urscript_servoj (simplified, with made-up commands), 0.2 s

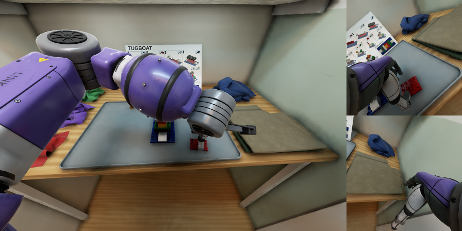R joints 131 78 -73 116 -106 83 -134, 513 -335 166, 0 0 -100, 99 -14 0, 96, tips 15 -12 123, 21 106 124, 4 106 125, -13 107 122. L joints 139 26 -105 123 60 -90 113, 489 35 41, 0 0 -100, -97 -24 0, 34, tips 15 -13 110, 15 -81 111, 6 -44 74, -10 -40 66. Torso joints 276. Base. Head 21 39. Camera 205 30 368, 72 27 -63, 35 -94 0
right: servoj([2.2844, 1.3541, -1.2725, 2.0325, -1.8458, 1.4565, -2.3439])
right: rq_move(0)
right: set_thumb([0.015, -0.012, 0.123])
right: set_index([0.021, 0.106, 0.124])
right: set_middle([0.004, 0.106, 0.125])
right: set_ring([-0.013, 0.107, 0.122])
left: servoj([2.4225, 0.4613, -1.8291, 2.1492, 1.0542, -1.5683, 1.9705])
left: rq_move(164)
left: set_thumb([0.015, -0.013, 0.110])
left: set_index([0.015, -0.081, 0.111])
left: set_middle([0.006, -0.044, 0.074])
left: set_ring([-0.010, -0.040, 0.066])
set_torso([0.276])
set_base([0.000, 0.000, 0.0000])
set_head([0.3604, 0.6877])

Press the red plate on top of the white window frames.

left: servoj([2.3959, 0.4574, -1.8469, 2.1467, 1.0199, -1.5605, 1.9830])
left: rq_move(165)
left: set_index([0.014, -0.081, 0.111])
left: set_middle([0.006, -0.044, 0.075])
left: set_ring([-0.010, -0.040, 0.067])
